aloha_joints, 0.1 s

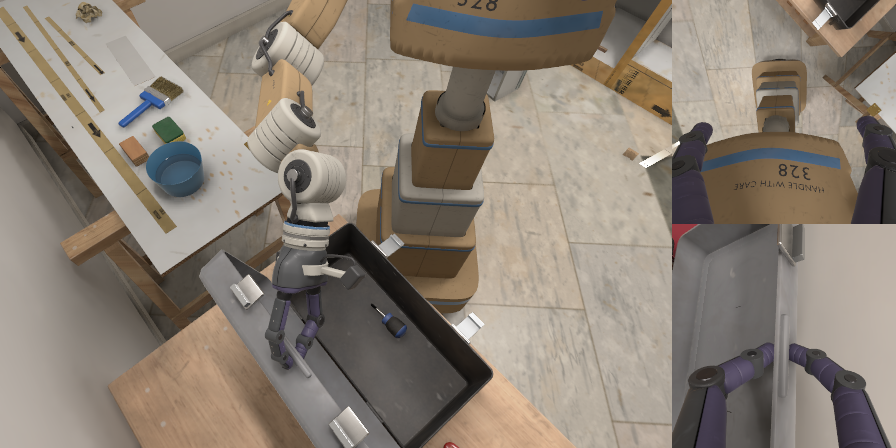R joints 67 25 -38 55 -35 -46 93, 725 -336 326, 81 -6 -58, 47 -51 72, 6, tips 0 -13 145, 0 9 146. L joints 164 -19 -132 65 11 90 -28, 280 -51 565, 0 0 -100, 0 -100 0, 126, tips 0 75 146, 0 -74 147. Torso joints 687. Camera 845 -266 894, -50 -4 -87, -7 100 0
[2.858, -0.330, -2.310, 1.138, 0.200, 1.570, -0.492, 1.00, 0.000, 0.075, 0.146, 0.000, -0.074, 0.147, 1.165, 0.428, -0.660, 0.962, -0.617, -0.809, 1.629, 0.04, 0.000, -0.013, 0.145, 0.000, 0.009, 0.146, 0.687]

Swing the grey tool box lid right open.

[2.856, -0.331, -2.312, 1.135, 0.200, 1.571, -0.493, 1.00, 0.000, 0.075, 0.146, 0.000, -0.074, 0.147, 1.164, 0.428, -0.662, 0.959, -0.614, -0.807, 1.627, 0.20, 0.000, -0.025, 0.146, 0.000, 0.024, 0.146, 0.687]
